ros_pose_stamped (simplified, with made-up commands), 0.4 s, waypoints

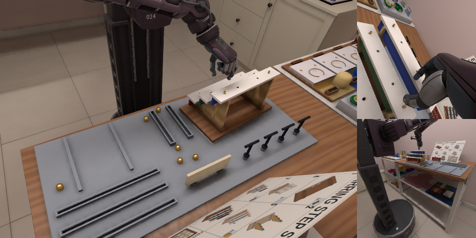R 512 16 988, 9 1 -100, 82 57 8, 21, tips 13 16 104, 13 61 105, 5 37 62, -8 34 55, -18 33 49. Base. Camera 938 -425 1399, -57 40 -72, 51 86 8
pose: {position: {x: 0.5117, y: 0.0155, z: 0.9883}, orientation: {x: 0.461, y: 0.886, z: 0.025, w: 0.039}}
gripper: {position: 0.0208}
thumb: {thumb_x: 0.0132, thumb_y: 0.0155, thumb_z: 0.1041}
index: {index_x: 0.0133, index_y: 0.0611, index_z: 0.1051}
middle: {middle_x: 0.0052, middle_y: 0.0367, middle_z: 0.0618}
ring: {ring_x: -0.0084, ring_y: 0.0337, ring_z: 0.0550}
little: {little_x: -0.0180, little_y: 0.0327, little_z: 0.0494}
base: {forward: 0.0000, left: 0.0000, turn_left: 0.000}

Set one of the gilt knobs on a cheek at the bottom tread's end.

pose: {position: {x: 0.4932, y: -0.0292, z: 0.9675}, orientation: {x: 0.266, y: 0.960, z: 0.046, w: 0.078}}
gripper: {position: 0.0239}
thumb: {thumb_x: 0.0131, thumb_y: 0.0140, thumb_z: 0.1045}
index: {index_x: 0.0130, index_y: 0.0654, index_z: 0.1053}
middle: {middle_x: 0.0052, middle_y: 0.0367, middle_z: 0.0630}
ring: {ring_x: -0.0082, ring_y: 0.0337, ring_z: 0.0563}
little: {little_x: -0.0171, little_y: 0.0327, little_z: 0.0498}
base: {forward: 0.0000, left: -0.0001, turn_left: 0.000}
